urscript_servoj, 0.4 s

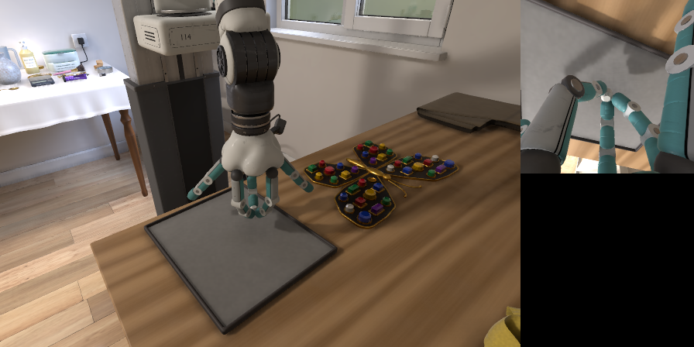R joints 15 48 103 0 29 15, 564 -138 50, 0 0 -100, 86 -50 1, 12, tips 0 -15 146, 107 -35 135, 8 11 147, -8 11 146, -110 -35 132. Torso joints 744. Camera 931 -385 385, -70 50 -52, 59 81 -2
servoj([0.2662, 0.8428, 1.7931, -0.0040, 0.4990, 0.2633])
rq_move(235)
set_thumb([0.000, -0.015, 0.146])
set_index([0.107, -0.035, 0.135])
set_middle([0.008, 0.011, 0.147])
set_ring([-0.008, 0.011, 0.146])
set_little([-0.110, -0.035, 0.132])
set_torso([0.744])

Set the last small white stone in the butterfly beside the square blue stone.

servoj([0.0760, 0.8084, 1.8178, -0.0051, 0.5108, 0.4538])
rq_move(240)
set_thumb([0.000, -0.014, 0.146])
set_index([0.110, -0.036, 0.131])
set_middle([0.008, 0.010, 0.146])
set_ring([-0.007, 0.011, 0.146])
